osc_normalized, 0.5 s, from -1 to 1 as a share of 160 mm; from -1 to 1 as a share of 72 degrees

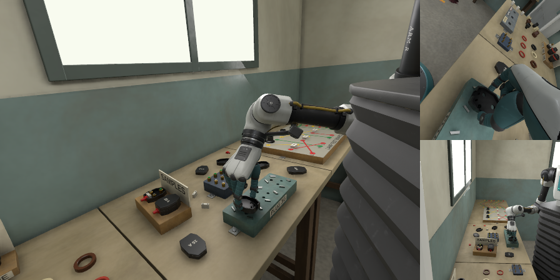R 313 -202 66, 0 0 -100, 50 87 0, 27, tips 15 18 124, 15 75 125, 6 45 63, -10 42 56, -22 42 51. Base. Camera 276 250 375, 24 -92 -30, -97 -22 -9

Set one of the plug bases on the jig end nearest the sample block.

[0.003, 0.001, -0.026, 0.000, 0.000, 0.000, 0.76, 0.000, 0.000, 0.000, 0.000, 0.000, 0.000, 0.000, 0.000, 0.000, 0.000, 0.000, 0.000, 0.000, 0.000, 0.000, 0.000, 0.000, 0.000]
